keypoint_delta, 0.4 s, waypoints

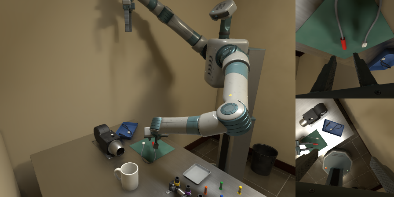R -124 -35 1250, 0 100 0, 3 0 100, 128. L 34 590 942, -5 71 71, -100 0 -7, 41. Camera 658, 0 33 94, 100 1 0

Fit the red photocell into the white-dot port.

R500500500499500500499501500 L500516499
